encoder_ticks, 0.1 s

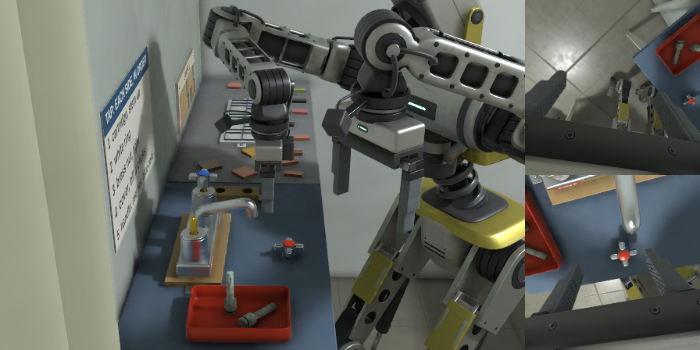R joints 111 29 -102 110 -74 83 -67, 385 -75 142, 1 0 -100, -58 -82 0, 79. L joints 127 43 -104 73 113 -109 30, 477 293 317, 0 0 -100, 0 -100 0, 110. Torso joints 336. Base. Camera 1023 858 728, -50 -75 -43, -83 56 0
3306,2379,892,3295,1206,2994,1286,79,3497,2542,861,2883,3330,808,2393,110,336,0,0,2048

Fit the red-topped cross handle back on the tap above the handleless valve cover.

3277,2368,862,3371,1160,2939,1368,79,3498,2541,861,2881,3329,807,2393,110,335,0,0,2048
